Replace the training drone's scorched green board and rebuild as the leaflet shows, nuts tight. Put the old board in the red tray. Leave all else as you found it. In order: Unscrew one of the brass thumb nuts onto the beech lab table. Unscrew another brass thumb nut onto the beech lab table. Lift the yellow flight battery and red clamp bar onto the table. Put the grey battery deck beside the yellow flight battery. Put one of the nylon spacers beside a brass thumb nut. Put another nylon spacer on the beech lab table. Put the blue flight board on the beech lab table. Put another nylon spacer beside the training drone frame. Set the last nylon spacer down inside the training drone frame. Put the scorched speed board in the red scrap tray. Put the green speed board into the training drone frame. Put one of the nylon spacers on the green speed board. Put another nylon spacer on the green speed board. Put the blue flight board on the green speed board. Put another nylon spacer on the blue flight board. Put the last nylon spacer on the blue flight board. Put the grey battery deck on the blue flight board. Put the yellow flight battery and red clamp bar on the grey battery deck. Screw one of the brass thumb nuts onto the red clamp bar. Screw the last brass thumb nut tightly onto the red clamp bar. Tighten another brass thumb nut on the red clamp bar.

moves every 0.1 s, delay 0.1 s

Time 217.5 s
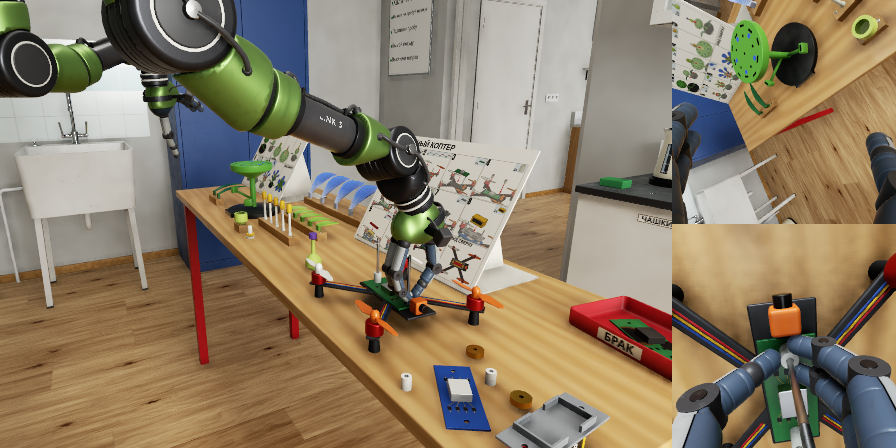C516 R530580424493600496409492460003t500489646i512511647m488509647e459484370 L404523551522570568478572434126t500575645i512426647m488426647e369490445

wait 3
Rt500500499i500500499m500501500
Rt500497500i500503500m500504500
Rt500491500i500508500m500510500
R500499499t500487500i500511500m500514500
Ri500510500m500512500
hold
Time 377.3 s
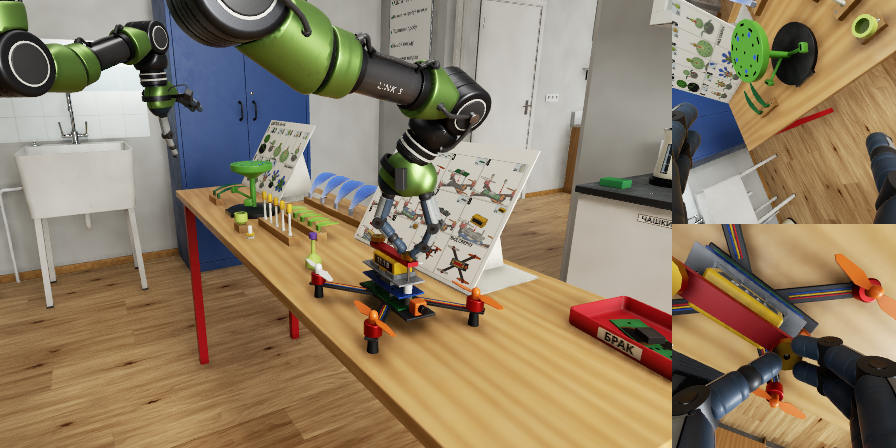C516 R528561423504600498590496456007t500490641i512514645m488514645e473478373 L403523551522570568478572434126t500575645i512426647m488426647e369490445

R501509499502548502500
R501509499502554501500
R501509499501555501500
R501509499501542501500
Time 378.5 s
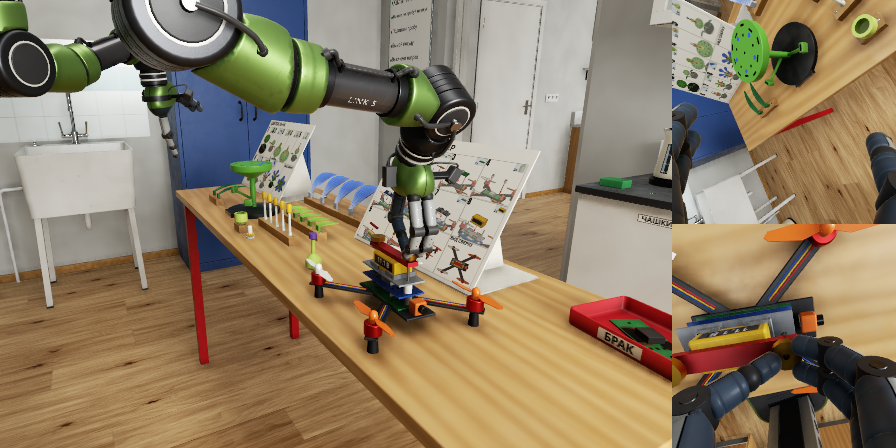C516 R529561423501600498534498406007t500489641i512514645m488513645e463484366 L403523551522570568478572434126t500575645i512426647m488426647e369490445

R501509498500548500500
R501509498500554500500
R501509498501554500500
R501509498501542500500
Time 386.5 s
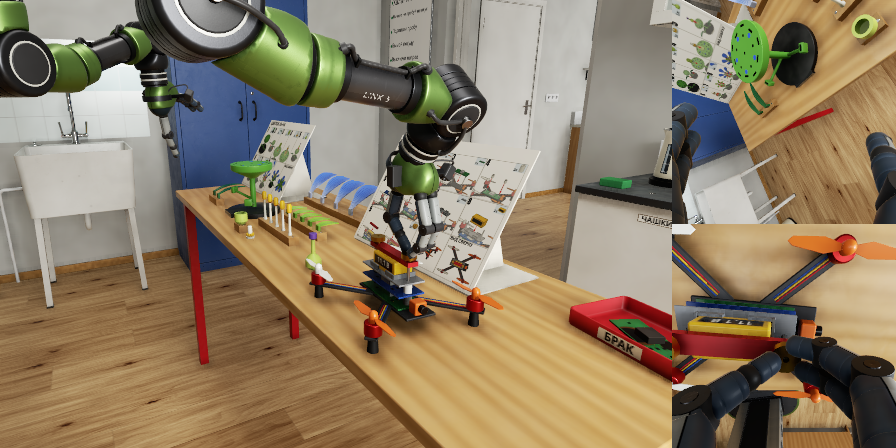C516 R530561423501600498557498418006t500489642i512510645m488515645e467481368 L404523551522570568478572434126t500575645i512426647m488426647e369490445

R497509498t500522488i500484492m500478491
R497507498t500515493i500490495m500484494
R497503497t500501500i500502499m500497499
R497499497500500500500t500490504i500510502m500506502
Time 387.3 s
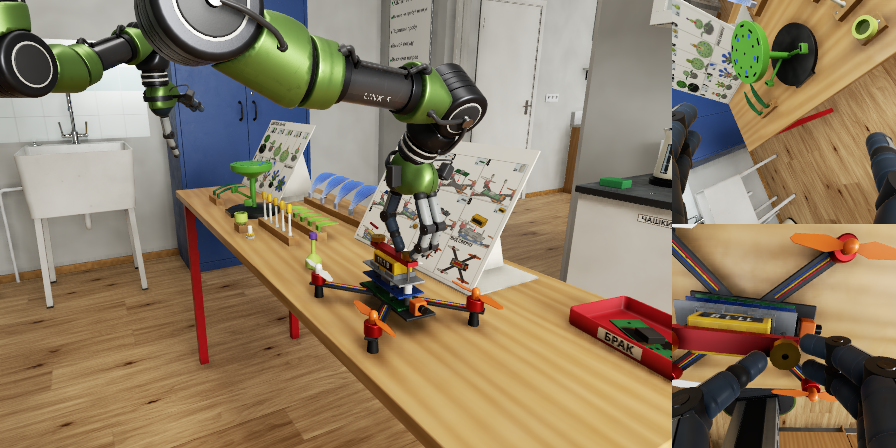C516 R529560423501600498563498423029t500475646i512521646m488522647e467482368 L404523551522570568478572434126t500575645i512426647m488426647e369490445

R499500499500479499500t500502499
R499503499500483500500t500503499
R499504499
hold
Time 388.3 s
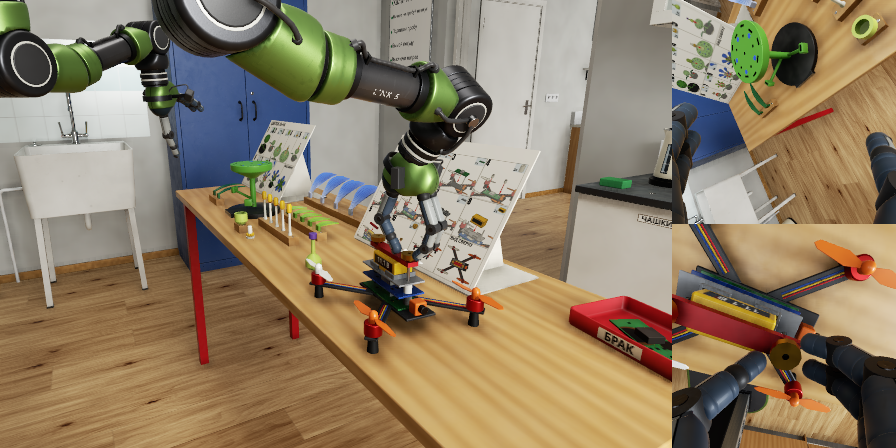C516 R529561423502600498578497438023t500479645i512519647m488520647e470480371 L404523551522570568478572434126t500575645i512426647m488426647e369490445

Rt500504500i500496500m500495500
Rt500504499i500497499m500496499
Rt500504498i500496498m500496498
R499503499t500506498i500495498m500495498
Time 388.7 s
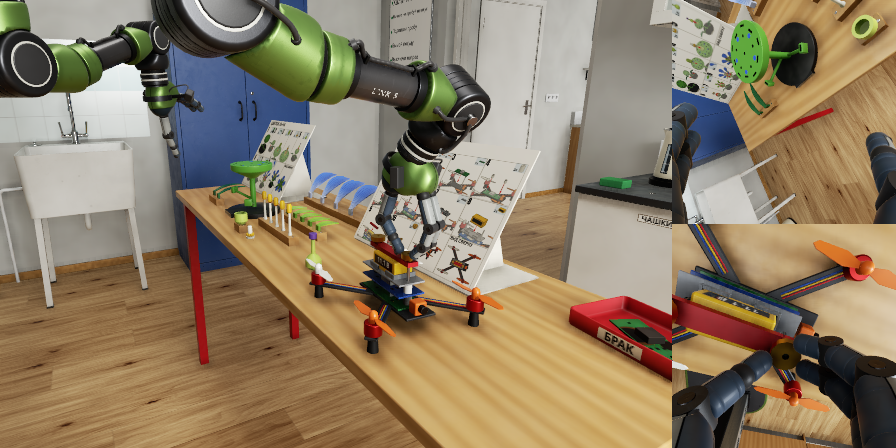C516 R529561423503600497578496438017t500482645i512516647m488516647e470480371 L404523551522570568478572434126t500575645i512426647m488426647e369490445

R500505499i500496499
R500507499500501500500
R500509498501504500500
R500509498501512500500
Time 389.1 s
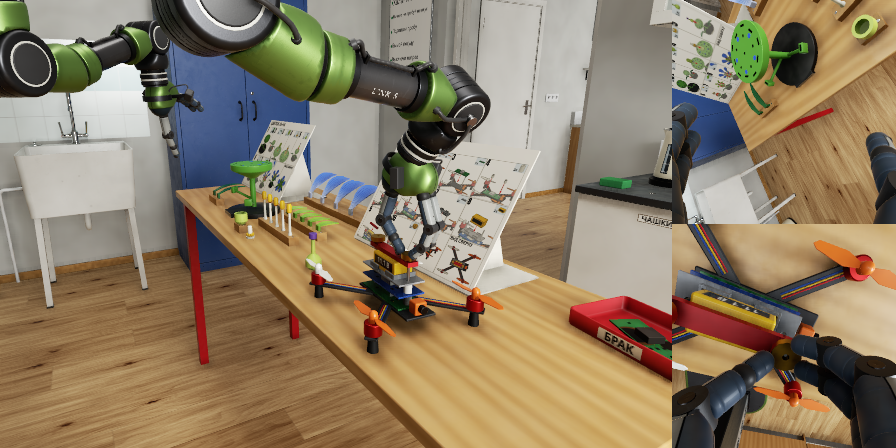C516 R529561423503600497578496438014t500484645i512514646m488515646e470479371 L404523551522570568478572434126t500575645i512426647m488426647e369490445

R500509498501522501500
R500508498501529501500
R500508499501531501500
R499507499501524501500
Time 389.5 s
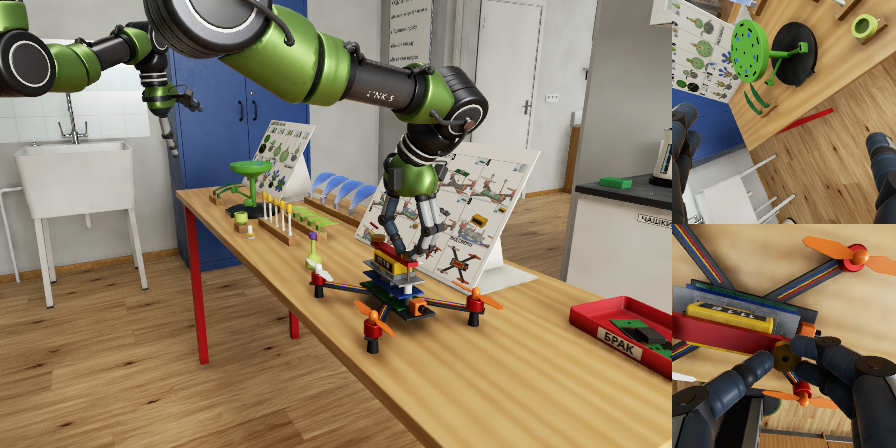C516 R529561423502600498566497425014t500483645i512513645m488515646e469481369 L403523551522570568478572434126t500575645i512426647m488426647e369490445

hold
R498506498500507500500t500507498m500493498
hold
Rt500508497i500498500m500491497
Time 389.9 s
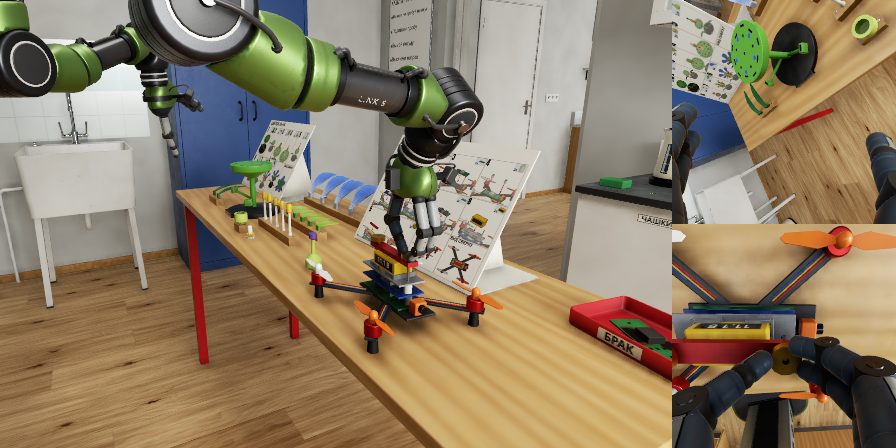C516 R529562423501600498550498414015t500483645i512512645m488517646e466482367 L404523551522570568478572434126t500575645i512426647m488426647e369490445

Rt500509497i500497500
Rt500507498i500498500m500493498
Rt500502499i500499500m500498499
Rt500499500i500501500m500501500
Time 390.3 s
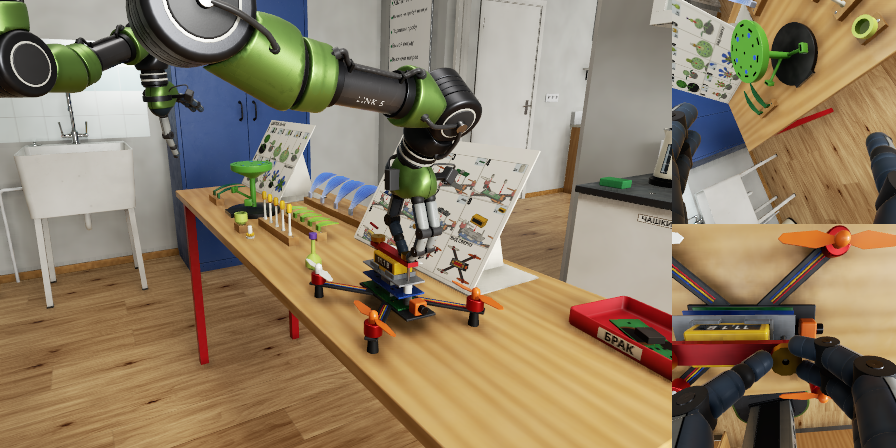C516 R529562423502600498549497413014t500483645i512512645m488516646e465482367 L404523551522570568478572434126t500575645i512426647m488426647e369490445

Rt500498500i500502500m500502500
Rt500497500i500503500m500503500
R498503498t500495500i500504500m500504500
Rt500492501i500509501m500506500
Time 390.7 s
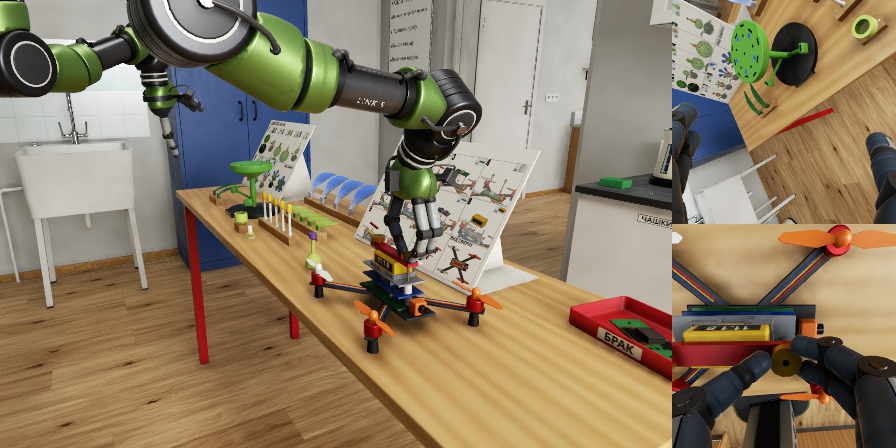C516 R529562423502600498549497413018t500482644i512514645m488519646e465482367 L404523551522570568478572434126t500575645i512426647m488426647e369490445

Rt500491502i500510502m500504501
Rt500491502i500506501
Rt500491503
Rt500491503
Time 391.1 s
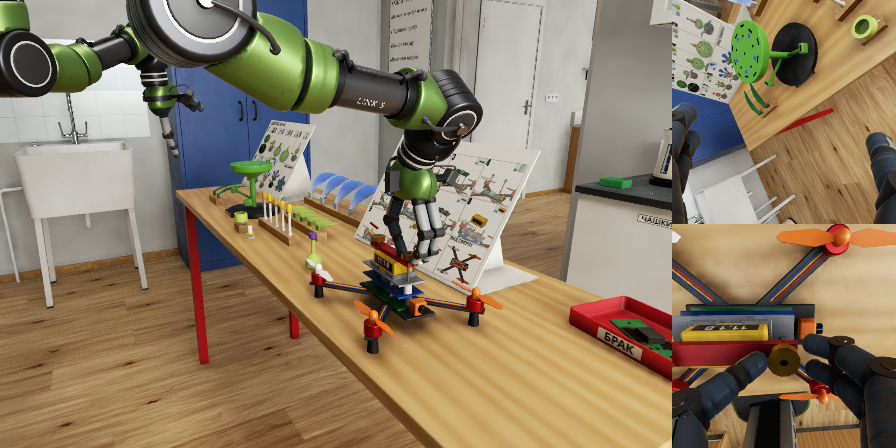C516 R529562423502600498549498413028t500478644i512523646m488524647e465482367 L404523551522570568478572434126t500575645i512426647m488426647e369490445

R498501500t500491503
R498500500t500491502
R498493500t500491502i500500501
R498486500
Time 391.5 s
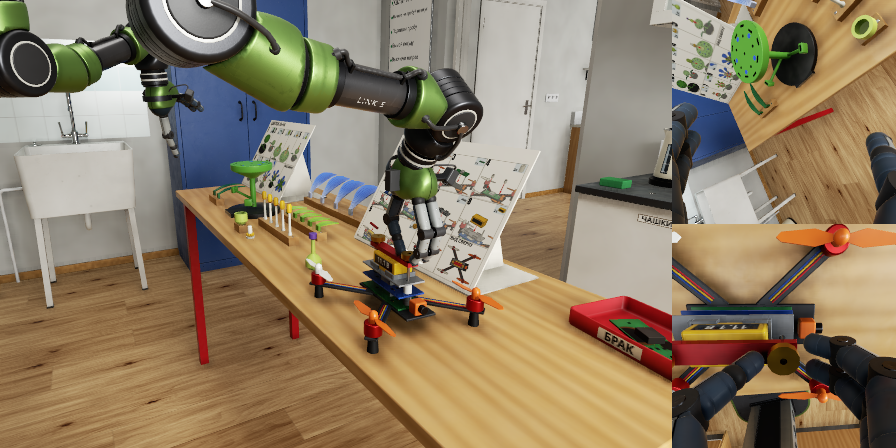C516 R529562423501600498549498413032t500475645i512524646m488524647e465482367 L404523551522570568478572434126t500575645i512426647m488426647e369490445

R498480500
R499476500500497500500t500504500
R498479501500484500500t500507499
R497484504499467499500
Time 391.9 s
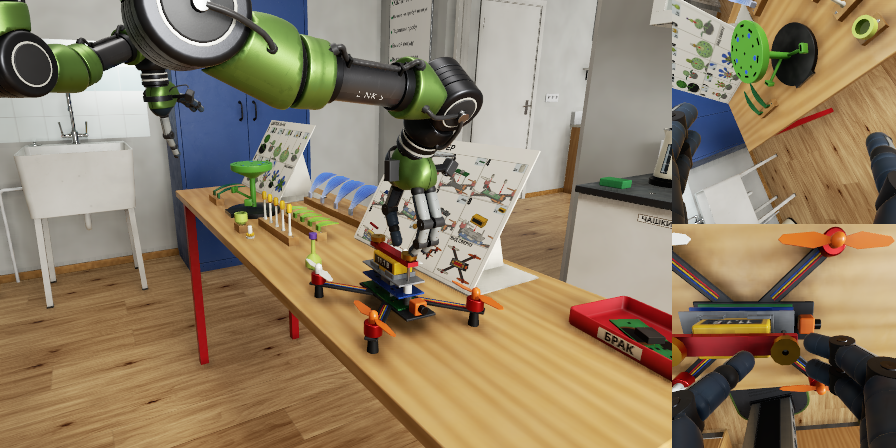C516 R529558423501600498550497413038t500468647i512524647m488524647e464483366 L404523551522570568478572434126t500575645i512426647m488426647e369490445

R496489507497450497500
R495492510496439494500
R493495510495433490500
R492496511495429487500
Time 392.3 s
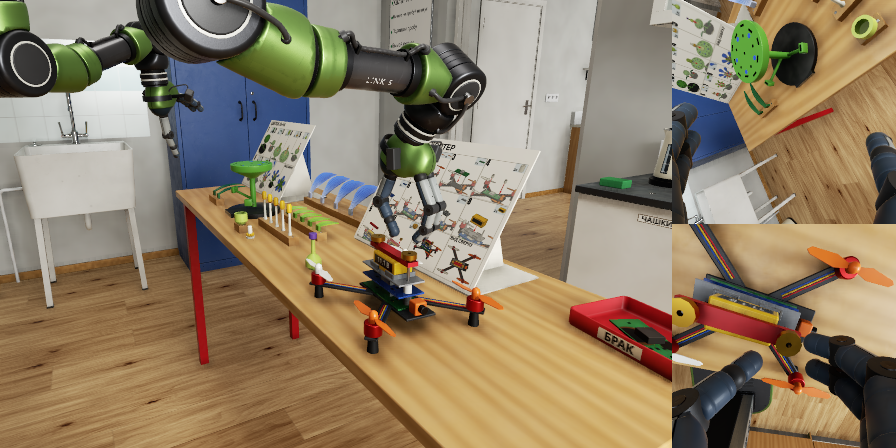C516 R528553425507600497585492448032t500474646i512524647m488524647e468480372 L404523551522570568478572434126t500575645i512426647m488426647e369490445

R491496510497427485500
R492497510499426485500
R492498509501425489500
R494498510502425493500
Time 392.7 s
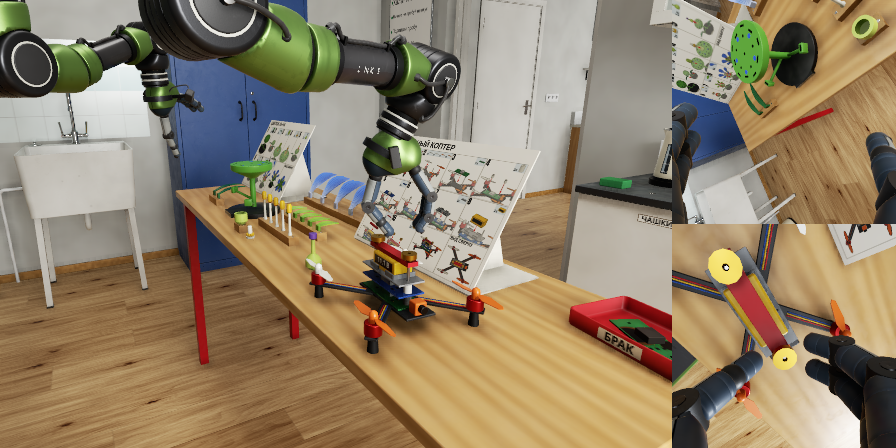C516 R527553429523597506595477520032t500474646i512524647m488524647e464481374 L404523551522570568478572434126t500575645i512426647m488426647e369490445

R494499510500424498500
R495500511498424501500
R495500511495424502500
R494500511492424503500
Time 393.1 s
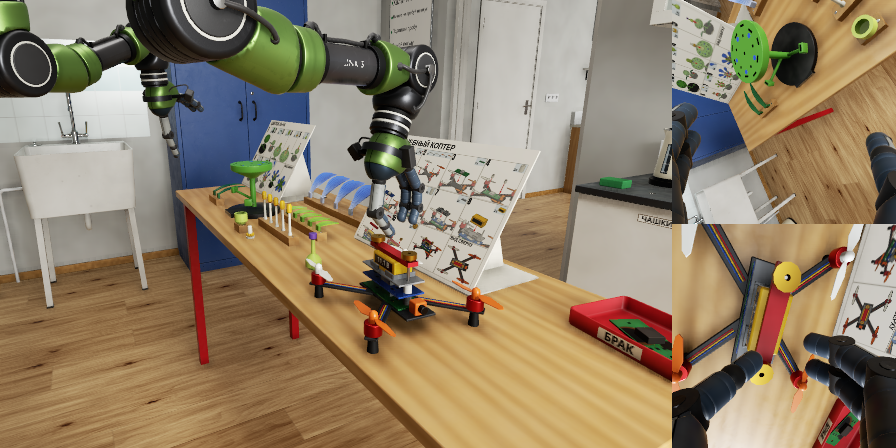C516 R525552432517596521560473575032t500474646i512524647m488524647e463481376 L404523551522570568478572434126t500575645i512426647m488426647e369490445

R494499511488424501500
R494500511486424499500
R493500511485425496500
R493500512485425493500
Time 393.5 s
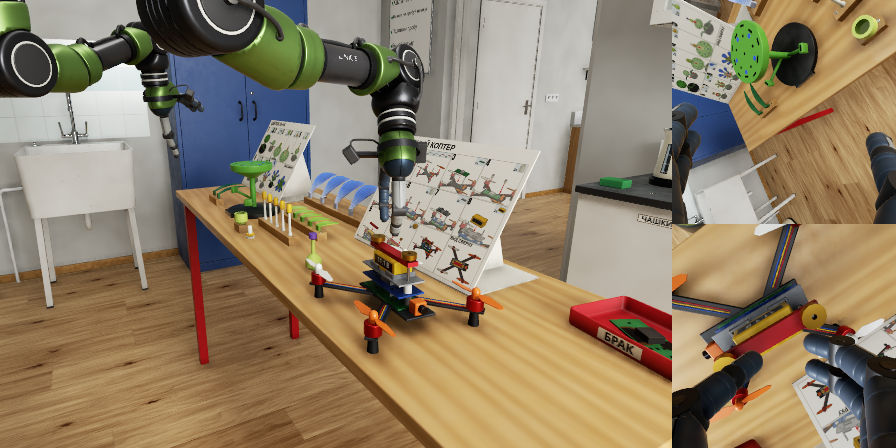C516 R524553436499598518489482598032t500474646i512524647m488524647e464479381 L404523551522570568478572434126t500575645i512426647m488426647e369490445

R493501511489425493500
R494501511494424494500
R494501510497424496500
R494501510499424498500
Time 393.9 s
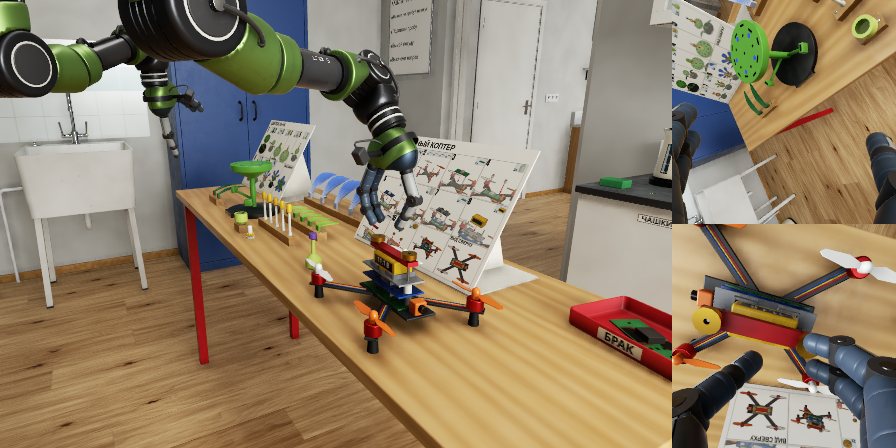C516 R522553440496600503422495562032t500474646i512524647m488524647e458481381 L404523551522570568478572434126t500575645i512426647m488426647e369490445

R494501510500424499500
R495501510501427499500
R496501509502434499500
R497501508502443499500
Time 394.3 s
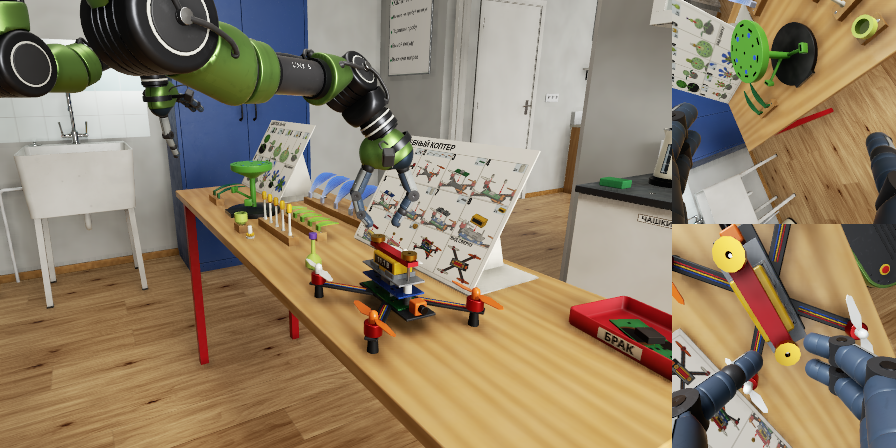C516 R520554443496600498401496488032t500474646i512524647m488524647e453484374 L404523551522570568478572434126t500575645i512426647m488426647e369490445

R498500506502456499500
R499500504502468499500
R500500502502481499500
R500500501501490500500
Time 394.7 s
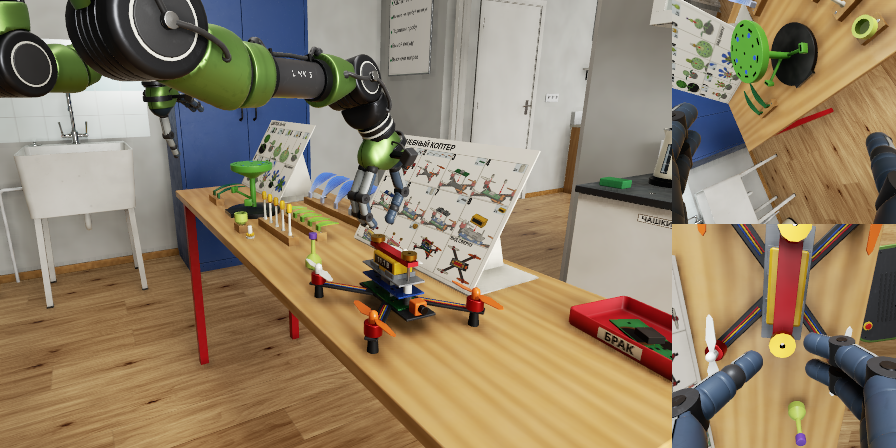C516 R519554445498600497420497440032t500474646i512524647m488524647e451486370 L404523551522570568478572434126t500575645i512426647m488426647e369490445

hold
R499499499
hold
hold
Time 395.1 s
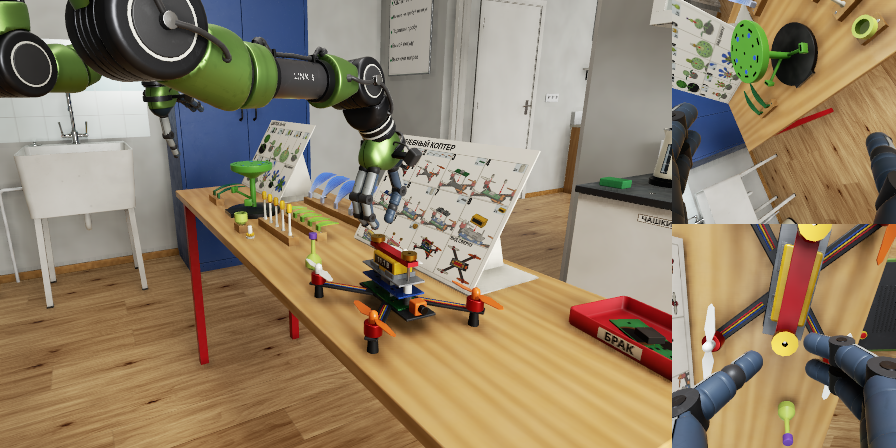C516 R519554446498600498426497433032t500474646i512524647m488524647e451486370 L404523551522570568478572434126t500575645i512426647m488426647e369490445

R499507498501500500500t500502499i500499499m500498499
R499514499t500505499i500496499m500496499
R499519498t500501500i500499500m500499500
R500518499t500505499i500496499m500496499
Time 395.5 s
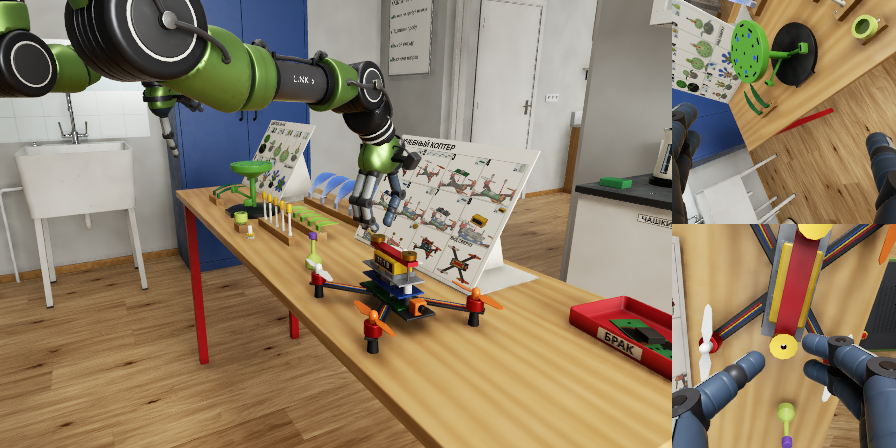C516 R519557446498600499426498433027t500477645i512521646m488522646e452486370 L404523551522570568478572434126t500575645i512426647m488426647e369490445

R499513499t500499500i500501500m500501500
Rt500499500m500501500
hold
hold
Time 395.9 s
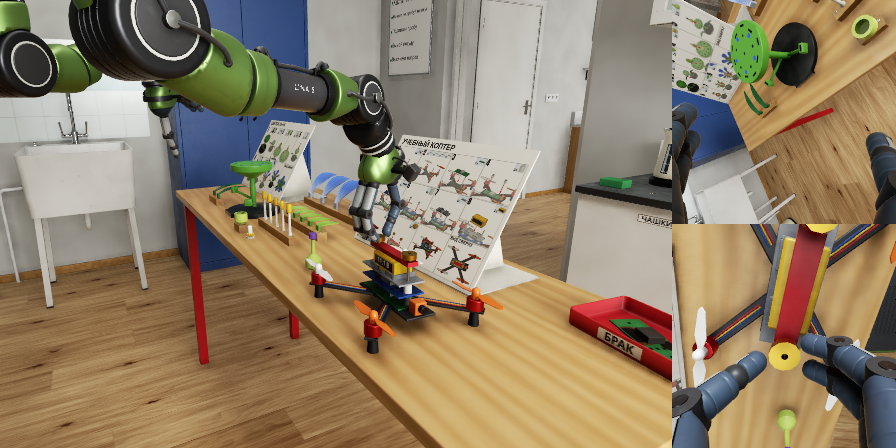C516 R519561446498600499426498433028t500477645i512522646m488522646e452486370 L404523551522570568478572434126t500575645i512426647m488426647e369490445

hold
R500500499500500499500t500504500i500496500m500496500
R501500499
Rt500504500i500496500m500496500
Rt500504500i500496500m500496500
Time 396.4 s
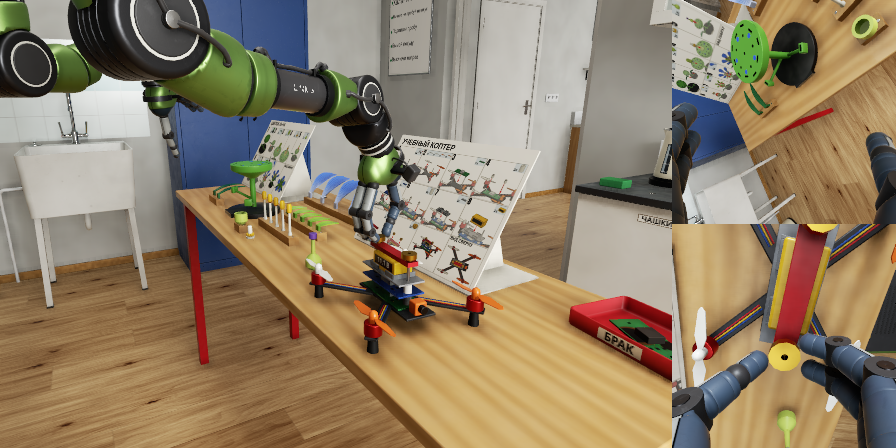C516 R519561446499600499426498433023t500480645i512520646m488520646e452486370 L404523551522570568478572434126t500575645i512426647m488426647e369490445

Rt500504500i500496500m500496500
Rt500505498i500497499m500496499
R499502499t500516493i500489496m500487495
R499505499t500526486i500481491m500479491
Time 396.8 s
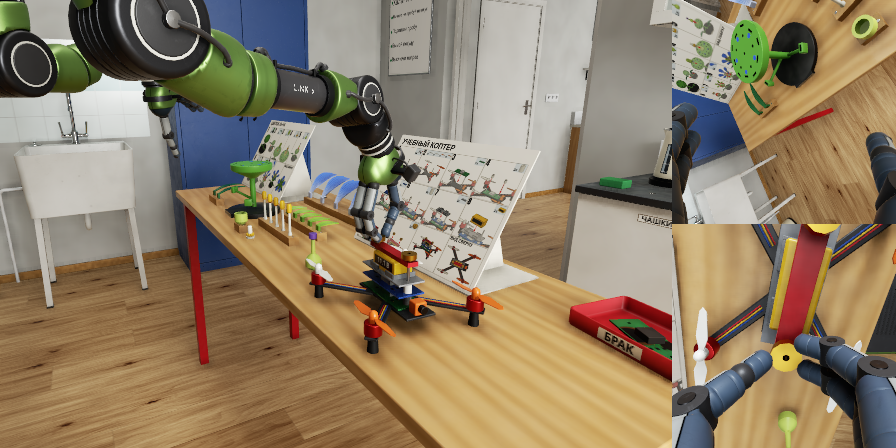C516 R519561446499600499426498433017t500482645i512516646m488517647e452486370 L404523551522570568478572434126t500575645i512426647m488426647e369490445

R499507498500501500500t500526486i500480491m500479490
R499509498500503500500t500519490i500482492m500481492
R499510497500512500500i500483493m500483493
R499510497500523501500t500517491m500482492
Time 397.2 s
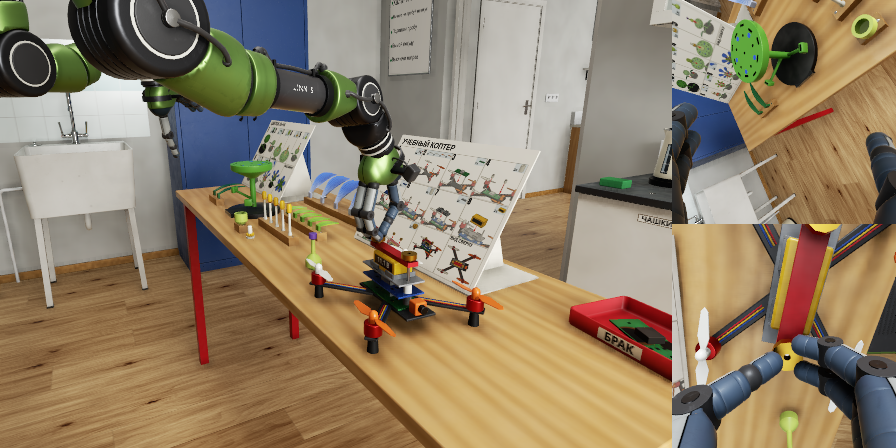C516 R519561446500600499425499434007t500490641i512514645m488515645e452485371 L403523551522570568478572434126t500575645i512426647m488426647e369490445

R499510497500538501500t500518491i500482492
R499510497500552501500t500518490m500481491
R499510497499563501500t500519490i500481492m500480491
R498510497499569501500t500520489i500480491
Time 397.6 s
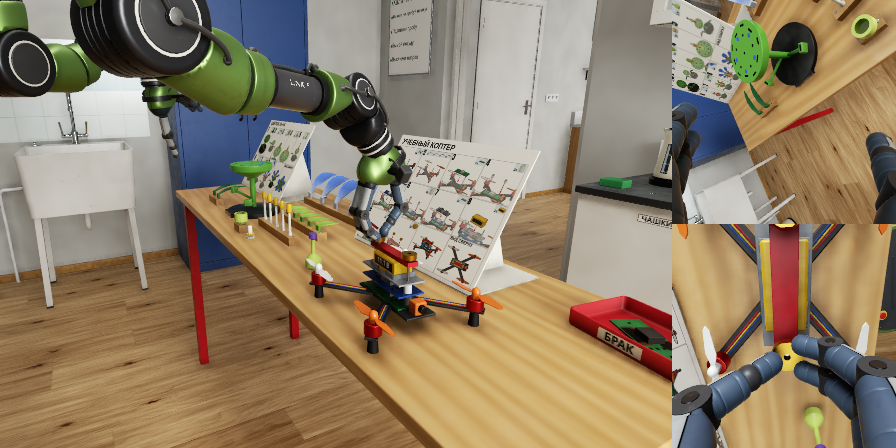C516 R520561446499600500409499459007t500490641i512514645m488515645e453485373 L403523551522570568478572434126t500575645i512426647m488426647e369490445

R498510497500572500500
R498510497500573500500t500521488i500479490m500479490
R498510497500574501500
R498510497501571502500t500523487i500478490m500478489
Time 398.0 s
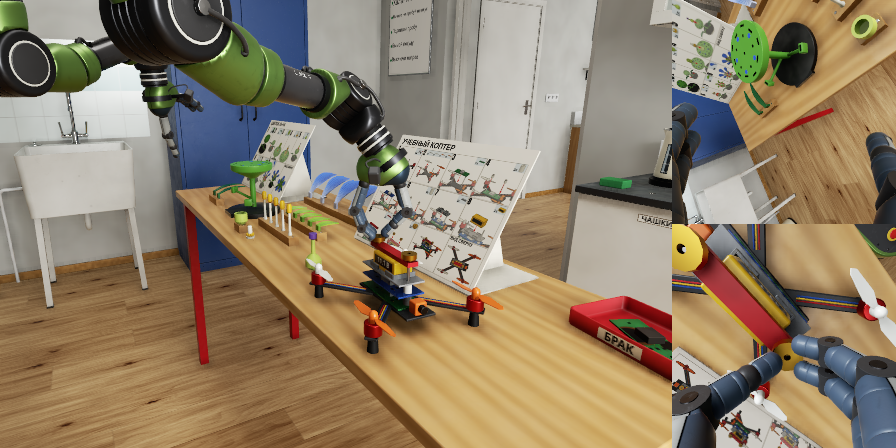C516 R520561445498600501404498529007t500490641i512514645m488514645e457481382 L404523551522570568478572434126t500575645i512426647m488426647e369490445

R499509498501555502500
R499509498t500524486i500477489m500477488
hold
hold
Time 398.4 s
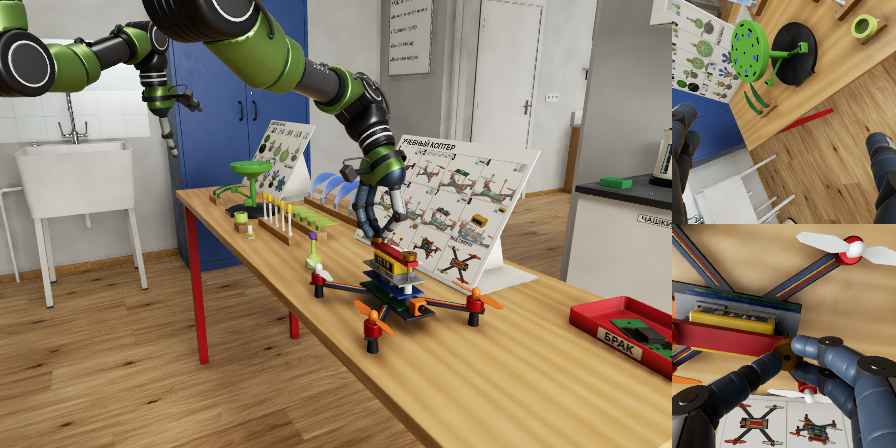C516 R519561445499600503439497579007t500490641i512514645m488514645e463474392 L403523551522570568478572434126t500575645i512426647m488426647e369490445

hold
hold
hold
hold
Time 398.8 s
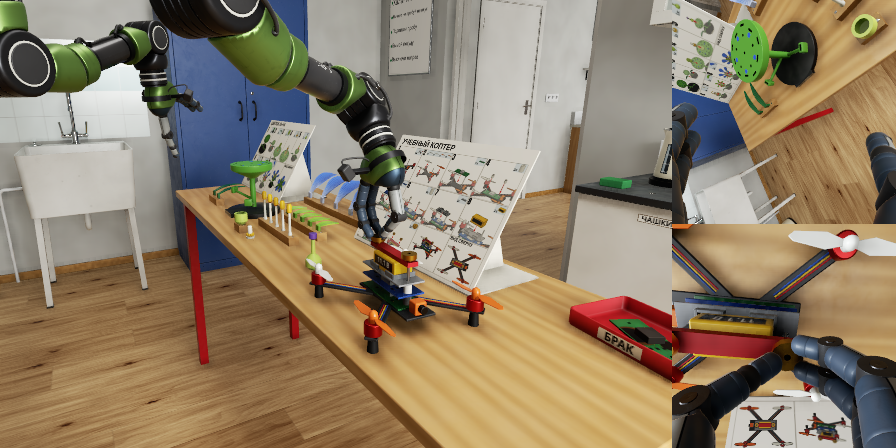C516 R519561445498600503442497582007t500490641i512514645m488514645e464473393 L403523551522570568478572434126t500575645i512426647m488426647e369490445

hold
hold
R499509499502512501500
R499509499503524502500
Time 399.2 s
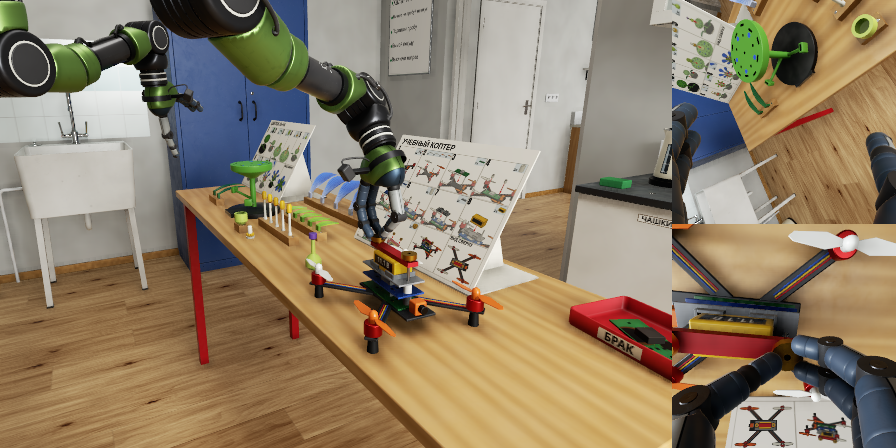C516 R519561445498600503442497582007t500490641i512514645m488514645e464473393 L403523551522570568478572434126t500575645i512426647m488426647e369490445

R498509498504538502500
R498509498505547502500
R498509499505554502500
R498509499505554501500
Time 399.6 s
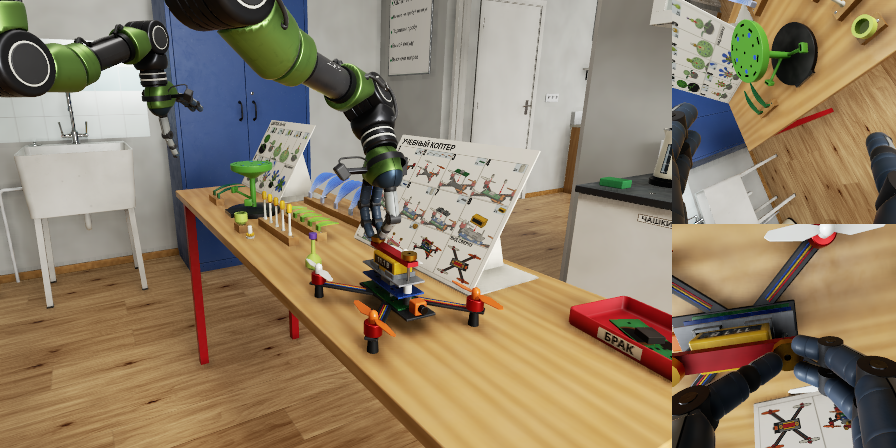C516 R519561445499600506469494595007t500490640i512514645m488515645e468470395 L403523551522570568478572434126t500575645i512426647m488426647e369490445

R498509499504542501500
hold
hold
hold
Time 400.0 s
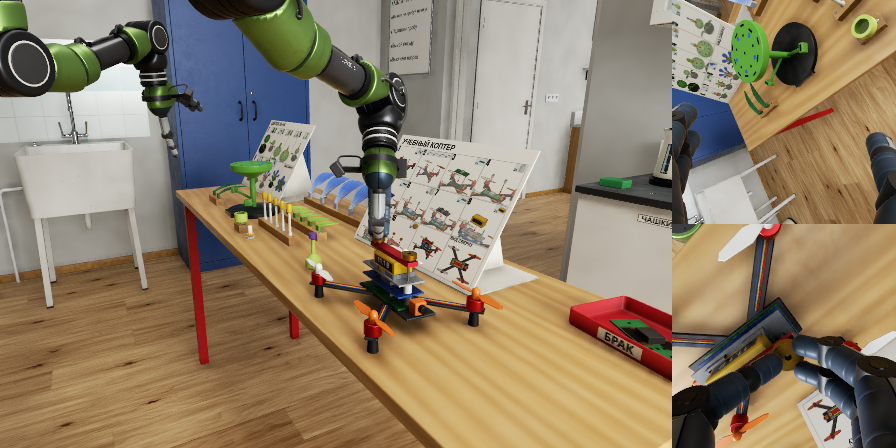C516 R519561445502600510515490598007t500490640i512515645m488515645e472467396 L403523551522570568478572434126t500575645i512426647m488426647e369490445

hold
hold
hold
hold
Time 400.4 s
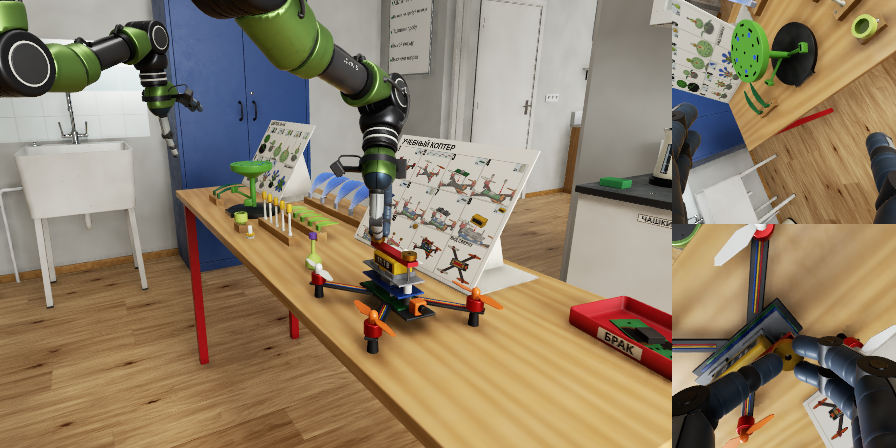C516 R519561445502600510518490598007t500490640i512515645m488515645e472467396 L403523551522570568478572434126t500575645i512426647m488426647e369490445

hold
hold
R499509500502512500500
R499509500502523500500
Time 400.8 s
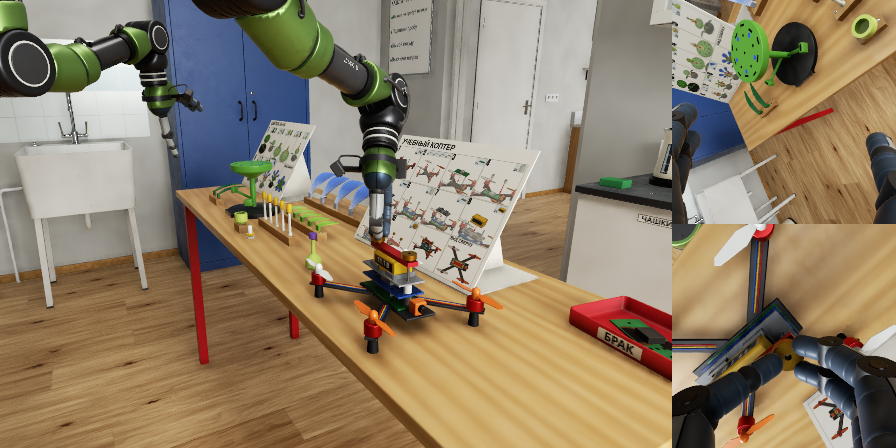C516 R519561445502600510519490598007t500490640i512515645m488515645e472467396 L403523551522570568478572434126t500575645i512426647m488426647e369490445

R499509500502538499500
R498509501502547499500
R499509501502554499500
R499509501501554500500
